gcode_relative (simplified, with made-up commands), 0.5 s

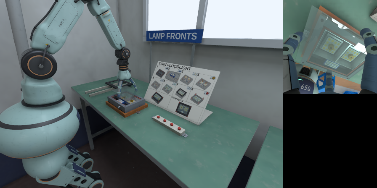R 405 31 87, 0 1 -100, 7 -100 -1, 139, tips 0 -69 149, 71 38 147, -73 39 146. Base. Camera -19 -722 450, 55 73 -41, 80 -61 -1

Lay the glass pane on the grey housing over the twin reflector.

G91 G1 X3.1 Y-9.4 Z-7.6 A0.0 B0.0 C0.0 S124.3
